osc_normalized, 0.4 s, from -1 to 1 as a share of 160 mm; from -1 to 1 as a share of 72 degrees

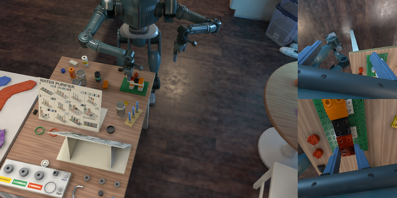R 431 -57 97, 1 0 -100, 98 -22 1, 31. L 346 277 242, 0 0 -100, 83 -57 0, 110. Base. Camera 1677 15 1567, -58 3 -81, 0 100 4

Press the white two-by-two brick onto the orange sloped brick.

[0.002, 0.000, 0.050, 0.002, 0.002, 0.000, 0.24, 0.000, 0.000, 0.000, 0.000, 0.000, 0.000, -1.00, 0.000, 0.000, 0.000]
